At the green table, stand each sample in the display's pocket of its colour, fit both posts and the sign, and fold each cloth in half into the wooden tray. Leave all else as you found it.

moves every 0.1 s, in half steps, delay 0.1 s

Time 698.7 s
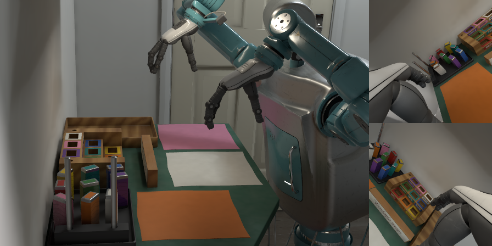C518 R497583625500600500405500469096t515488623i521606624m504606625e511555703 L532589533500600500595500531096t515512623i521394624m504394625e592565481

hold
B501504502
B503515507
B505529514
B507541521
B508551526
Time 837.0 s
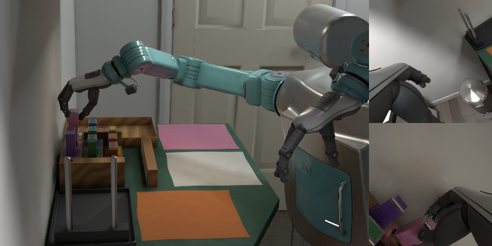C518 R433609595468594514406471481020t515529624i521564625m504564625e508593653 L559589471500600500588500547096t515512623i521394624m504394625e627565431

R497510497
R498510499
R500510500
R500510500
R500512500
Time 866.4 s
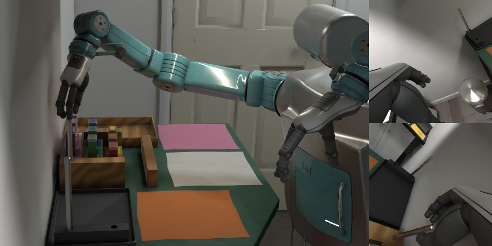C518 R437598567486599502479499402030t515524624i521569625m504569625e495586625 L559589471500600500588500547096t515512623i521394624m504394625e627565431

R502448501
R501466498
R500488500
hold
hold
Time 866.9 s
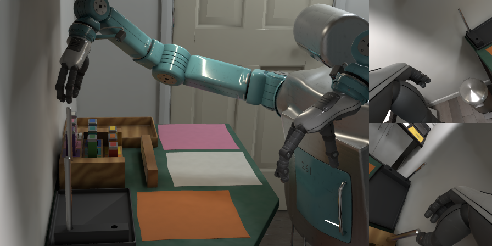C518 R437588567485599502479499402030t515524624i521569625m504569625e495580621 L559589471500600500588500547096t515512623i521394624m504394625e627565431

R502500490
R503500477
R507502464501502503500
R509502454501504503500
R511500444501504503500
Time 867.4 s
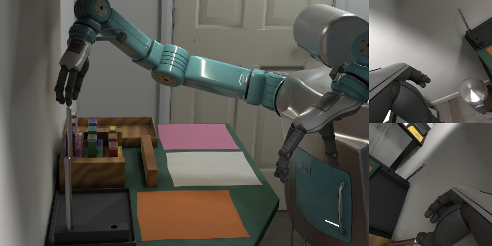C518 R438589561484599503478499402030t515524624i521569625m504569625e495580619 L559589471500600500588500547096t515512623i521394624m504394625e627565431

R511500439502502505500
R512500436502502505500
R514500436500504504500
R514500438500504504500
R512500438e503490467
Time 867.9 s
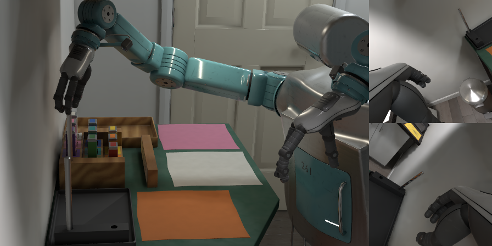C518 R441589545481598504475499403030t515524624i521569625m504569625e494580611 L559589471500600500588500547096t515512623i521394624m504394625e627565431

R512500436501502503500
R512500436500504504500
R512500438502504505500
R512500438502504505500
R514500438
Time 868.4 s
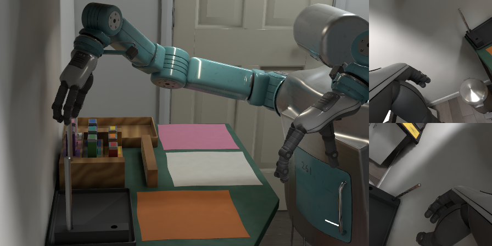C518 R444589528478597507472500404030t515524624i521569625m504569625e495577599 L559589471500600500588500547096t515512623i521394624m504394625e627564431

R512502438500502504500
R512502438500502504500
R512504438500502504500
R510508437500502504500
R507514438501502503500
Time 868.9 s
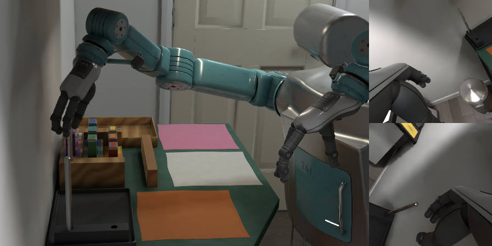C518 R447589511475596508470500405030t515524624i521569625m504569625e498575586 L559589471500600500588500547096t515512623i521394624m504394625e627564431

R505518448
R503518458
R502514470499500502500
R502510479
R500506489
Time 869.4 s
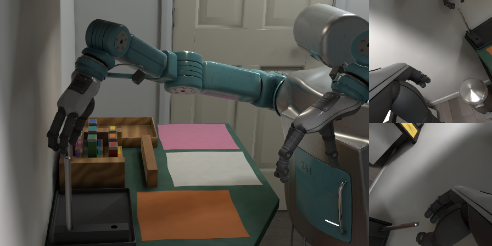C518 R448593500474596509469500405030t515524624i521569625m504569625e503574573 L559589471500600500588500547096t515512623i521394624m504394625e627564431

hold
hold
hold
R500504500
R500508500
R500514500
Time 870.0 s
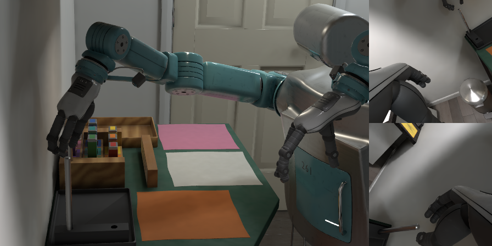C518 R448594499474596508469500405030t515524624i521569625m504569625e504574572 L559589471500600500588500547096t515512623i521394624m504394625e627564431

R500516500
R500520500
R500522500
R500524500
R500522500
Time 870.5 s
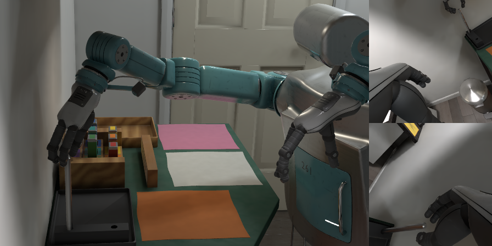C518 R448599499474596508469500405030t515524624i521569625m504569625e502578574 L559589471500600500588500547096t515512623i521394624m504394625e627565431

R500522500
R500518500
R498512499
R500508500e498498506
R500504500
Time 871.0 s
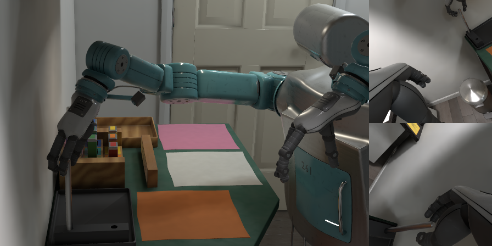C518 R448604499474596508469500405030t515524624i521569625m504569625e500581576 L559589471500600500588500547096t515512623i521394624m504394625e627564431

hold
hold
hold
Rt500505500i500496500m500495500
hold
Ri500496500m500495500
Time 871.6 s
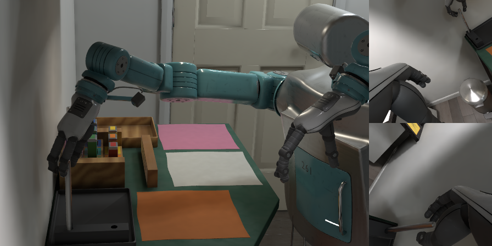C518 R448604499474596508469500405026t515526624i521568625m504567625e500581576 L559589471500600500588500547096t515512623i521394624m504394625e627564431

Rt500504500i500496500m500495500
Rt500504500i500496500m500495500
Ri500496500m500495500
Rt500504500i500496500m500495500
Rt500504500i500496500m500495500
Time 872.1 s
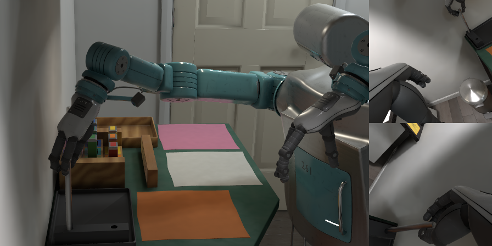C518 R448604499474596508469500405013t515532624i521561625m504559625e500581576 L559589471500600500588500547096t515512623i521394624m504394625e627564431

Rt500504500i500496500m500495500
Rt500504500i500495500m500495500
Rt500501500i500499500m500499500
Rt500505498i500497499m500499499
Rt501511496i499494497m500498498
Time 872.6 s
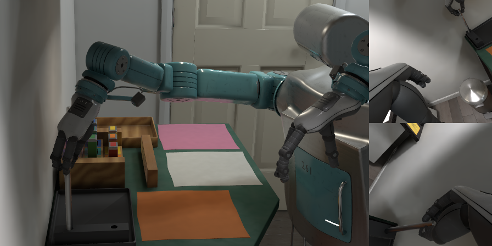C518 R448604499474596508469500405006t515535625i521558626m504553625e500581576 L559589471500600500588500547096t515512623i521394624m504394625e627564431

Rt502514495i499491496m500497498
Rt502512496
Rt502512496i499490497m500497499
Rm500498499
hold
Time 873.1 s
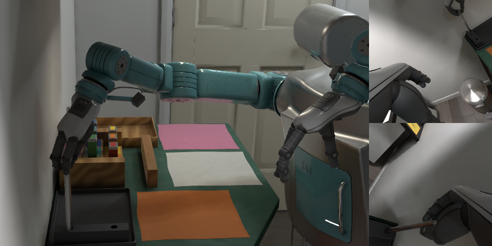C518 R448604499474596508469500405003t515537624i521558625m504551624e500581576 L559589471500600500588500547096t515512623i521394624m504394625e627564431

Ri500489496
R500498500
R500494500
R500488500
R500484500
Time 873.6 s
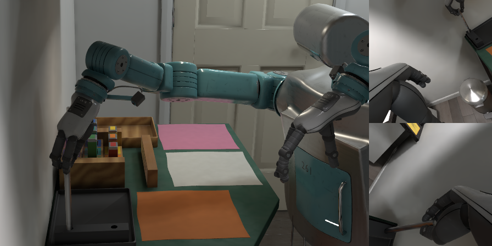C518 R448604499474596508469500405002t515537624i522558625m504551624e500581576 L559589471500600500588500547096t515512623i521394624m504394625e627564431

R502480501
R502474501
R500470500
R500466500
R504458506
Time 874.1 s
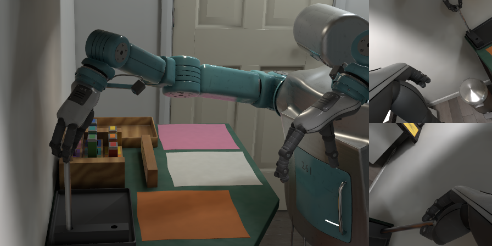C518 R448597499474596508469500405002t515537624i522558625m504551624e502577574 L559589471500600500588500547096t515512623i521394624m504394625e627564431

R507446518
R511450535
R517470551
R519488563
R521492563t504512496m500499500
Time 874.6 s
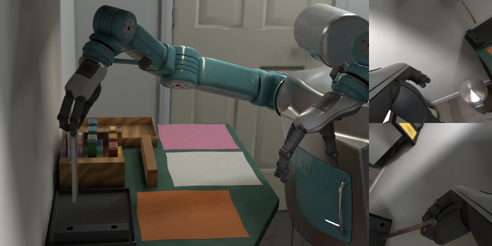C518 R451587507473596508469500405002t514538623i522558625m504551624e501573580 L559589471500600500588500547096t515512623i521394624m504394625e627564431

R522490564
R523492562e484506572
R521492563
R521490563
R523490562
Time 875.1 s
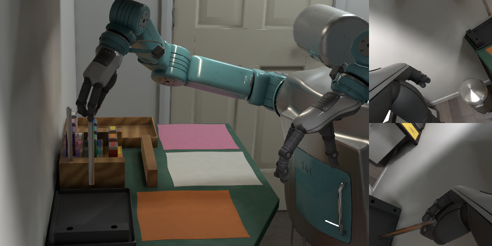C518 R457584524473596508469499405002t514538623i522558625m504551624e495576599 L559589471500600500588500547096t515512623i521394624m504394625e627565431

R523492562
R521492561
R521490563
R521490563
R519490563
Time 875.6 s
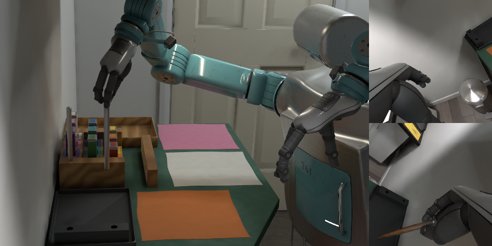C518 R462582541473596508469499405002t514538623i522558625m504551624e494578614 L559589471500600500588500547096t515512623i521394624m504394625e627565431

R517492562
R516494564
R514494565t505512496i498489496
R509494565
R506496566
